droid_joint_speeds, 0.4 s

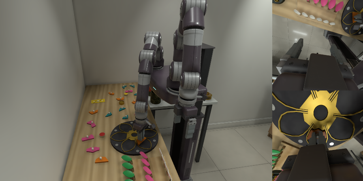R joints -60 47 59 53 0 21 108, 255 153 843, 0 0 -100, -74 -67 0, 12. L joints 70 0 26 132 0 22 -70, 141 408 1097, 0 0 -100, 0 -100 0, 94. Torso joints 850. Base. Camera 484 931 1574, -22 -87 -45, -97 25 0

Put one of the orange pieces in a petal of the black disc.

[0.02, 0.06, -0.01, -0.03, 0.00, -0.02, -0.02, 0.92, 0.00, 0.00, 0.00, 0.00, 0.00, 0.00, 0.01, 0.00, 0.000, 0.000, 0.000, 0.000]
